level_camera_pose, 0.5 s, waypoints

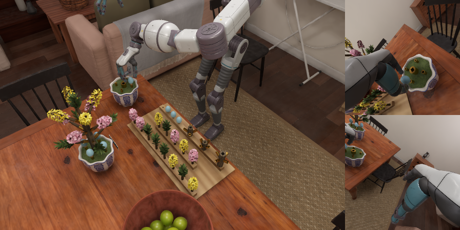R -385 752 1528, 0 100 0, -75 0 -66, 119, tips 21 -14 152, 30 130 154, 6 130 155. L -245 914 1065, 15 97 -21, 80 0 60, 23, tips 21 -28 153, 22 -88 155, 9 -54 89. Base. Camera 1866, -1 76 65, 100 1 0
R404688632500600500425500434119t500500500i500500500m500500500 L439729516515597479580500560023t500500500i500500500m500500500 B500500500

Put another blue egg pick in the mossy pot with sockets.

L458726505516597479580500560025t500501500i499499500m500500504
